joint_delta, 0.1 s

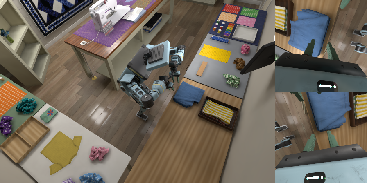R joints 141 35 -97 129 -98 71 10, 440 -60 198, 40 24 -88, 92 -9 39, 41. L joints 123 35 -78 127 78 -85 0, 446 62 195, 38 -25 -89, -92 0 -39, 41. Torso joints 371. Base. Camera 676 -1023 1576, -33 46 -82, 87 48 -8

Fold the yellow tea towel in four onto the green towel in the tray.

R499500499497501499497500 L499500500497500501497500 B497500500
